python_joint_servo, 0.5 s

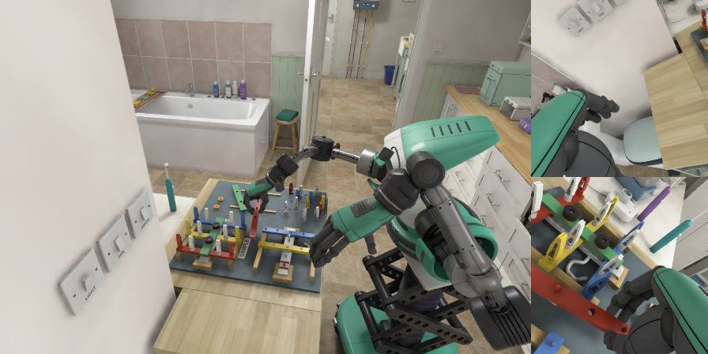R joints 108 43 -77 102 58 -89 66, 618 -147 92, 2 -1 -100, 98 -19 2, 14, tips 15 30 124, 25 58 125, 6 59 125, -10 40 60, -21 40 54. L joints 147 65 -75 90 -88 109 -154, 472 346 365, 0 0 -100, -100 0 0, 96, tips 15 12 123, 21 -106 124, 4 -106 125, -13 -107 122, -28 -104 102. Torso joints 131. Base. Camera 671 795 831, -8 -84 -53, -100 9 1
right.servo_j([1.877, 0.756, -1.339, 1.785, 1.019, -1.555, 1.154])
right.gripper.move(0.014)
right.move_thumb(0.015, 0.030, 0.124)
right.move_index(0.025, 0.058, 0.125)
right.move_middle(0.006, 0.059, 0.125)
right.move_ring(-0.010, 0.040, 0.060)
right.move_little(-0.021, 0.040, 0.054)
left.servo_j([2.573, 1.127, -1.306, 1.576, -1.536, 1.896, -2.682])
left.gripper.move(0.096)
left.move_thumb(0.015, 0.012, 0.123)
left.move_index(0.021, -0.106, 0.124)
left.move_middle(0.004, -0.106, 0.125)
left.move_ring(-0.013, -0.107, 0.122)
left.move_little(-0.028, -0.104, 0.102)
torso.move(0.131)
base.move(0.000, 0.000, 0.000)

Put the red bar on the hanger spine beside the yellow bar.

right.servo_j([1.881, 0.670, -1.277, 1.750, 1.221, -1.365, 0.689])
right.gripper.move(0.000)
right.move_thumb(0.018, 0.057, 0.113)
right.move_index(0.022, 0.045, 0.120)
right.move_middle(0.005, 0.047, 0.119)
right.move_ring(-0.010, 0.041, 0.057)
right.move_little(-0.021, 0.041, 0.052)
left.servo_j([2.575, 1.125, -1.305, 1.572, -1.537, 1.898, -2.683])
torso.move(0.130)
